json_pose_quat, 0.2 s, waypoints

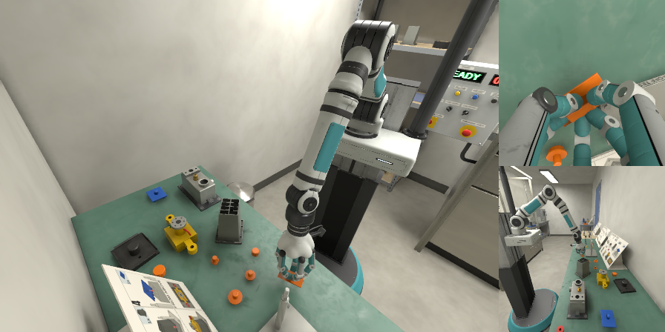R 612 40 915, 23 16 -96, 95 18 25, 7, tips 0 -12 146, 20 -6 145, 6 10 145, -6 9 145, -21 -7 145. Base. Camera 1005 148 1559, -67 -48 -57, -61 79 4
{"arm": {"position": [0.612, 0.040, 0.915], "rotation": [0.037, 0.627, 0.766, 0.134], "gripper": 0.007, "thumb": [0.000, -0.012, 0.146], "index": [0.020, -0.006, 0.145], "middle": [0.006, 0.010, 0.145], "ring": [-0.006, 0.009, 0.145], "little": [-0.021, -0.007, 0.145]}, "base": [0.000, 0.000, 0.000]}

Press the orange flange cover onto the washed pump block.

{"arm": {"position": [0.601, 0.006, 0.950], "rotation": [0.034, 0.648, 0.749, 0.137], "gripper": 0.014, "thumb": [0.000, 0.010, 0.130], "index": [-0.010, 0.003, 0.124], "middle": [-0.010, -0.014, 0.124], "ring": [0.011, -0.016, 0.121], "little": [0.008, 0.002, 0.124]}}
